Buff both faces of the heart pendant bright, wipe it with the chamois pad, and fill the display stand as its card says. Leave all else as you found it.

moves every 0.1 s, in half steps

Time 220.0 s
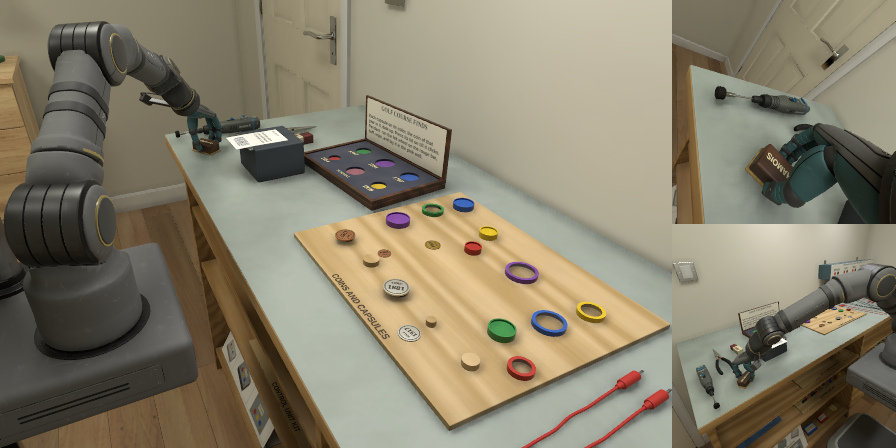C530 R419604535501600501553499585029t513517604i518559606m503559605e409533437

R516502520
R510502508
R499502493
R491502479
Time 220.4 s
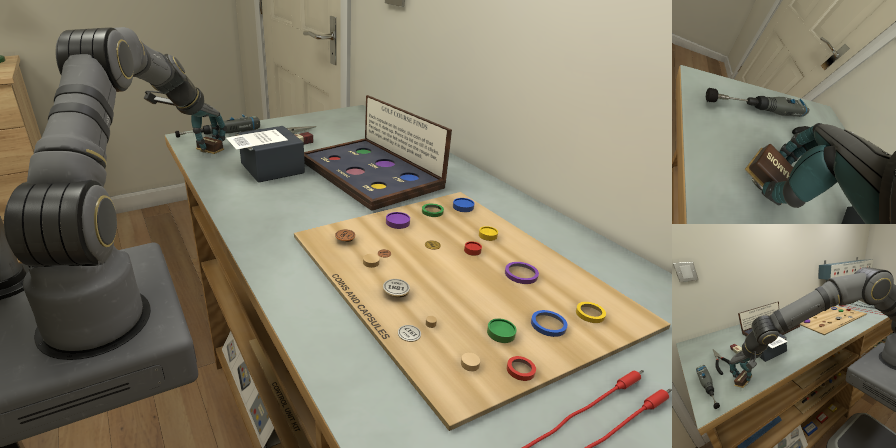C530 R421604538500600500553500585029t513517604i518559606m503559605e410534438

R487500477
R495502488
R504502505
R514502517
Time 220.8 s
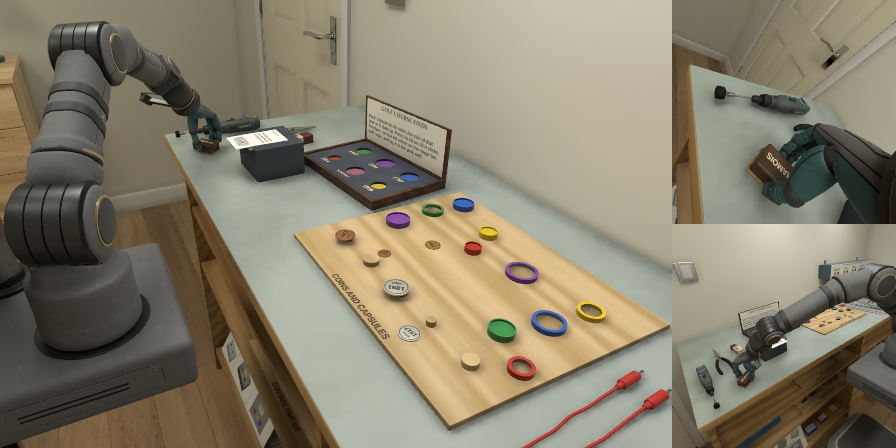C530 R419604535501600500553499585029t513517604i518559606m503559605e409533437

R516502520
R510502508
R498500492
R490500481
